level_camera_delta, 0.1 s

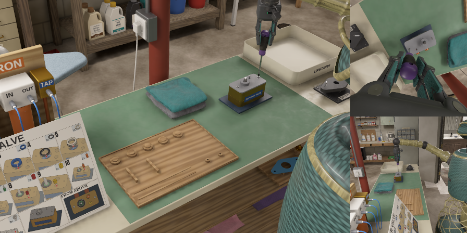R 358 780 1543, 2 100 4, -100 2 7, 31. Base. Camera 1043, 2 60 80, 100 -3 0

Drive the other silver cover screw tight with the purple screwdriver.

R500508501500537500491 B500500500
